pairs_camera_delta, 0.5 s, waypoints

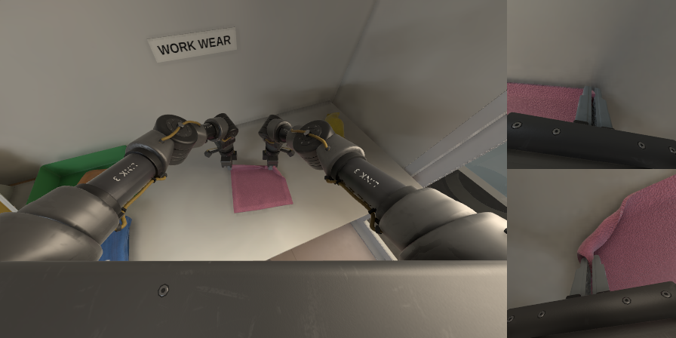R 87 -12 874, -1 57 82, 1 82 -57, 5. L -123 -10 875, 0 56 83, 0 -83 56, 3. Base. Head 0 56. Camera 747, 0 -56 -83

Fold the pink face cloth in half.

R: position x=+1 y=-1 z=+1 rotation rx=+0.1 ry=+0.6 rz=-0.2 grip=+15 | L: position x=-2 y=-1 z=+0 rotation rx=-0.2 ry=-0.2 rz=+0.2 grip=-2 | base forward=+0 left=+0 turn_left=+0.0
